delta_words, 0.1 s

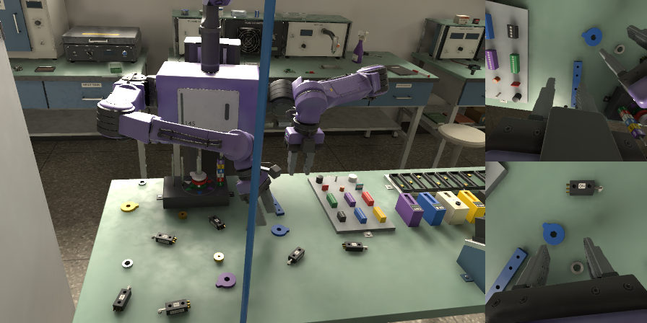R 98 636 801, 39 90 -20, -46 0 -89, 55. L 187 536 886, -1 100 0, -99 -1 -15, 35. Base. Camera 698, 3 51 86, 100 -5 0

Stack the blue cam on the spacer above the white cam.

R right 38 down 18 away 2 tipnear 2 cw 4 tipright 3 L right 75 down 30 near 19 tipright 1 B500500500
